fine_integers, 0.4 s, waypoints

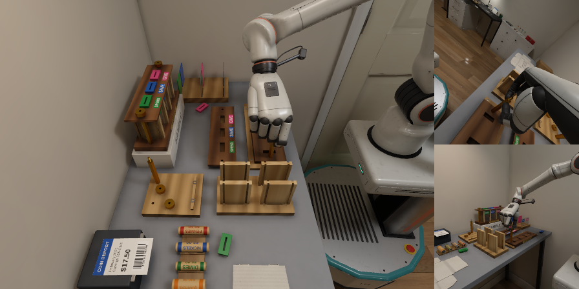R 509 144 103, -2 6 -100, -19 98 7, 0, tips 25 50 154, 26 79 157, 9 64 89, -14 61 79, -31 59 72. Base. Camera 610 645 620, 9 -67 -73, -100 -9 -3
50882,14442,10327,3017,-31093,-1035,40,2460,4987,15407,2594,7907,15655,936,6406,8875,-1404,6117,7941,-3139,5936,7203,0,0,0

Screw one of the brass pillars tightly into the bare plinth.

51036,14048,10280,-8379,-30451,-1075,0,2626,6146,14901,2799,6815,15107,936,6334,8900,-1422,6148,7931,-3089,5936,7192,19,0,2
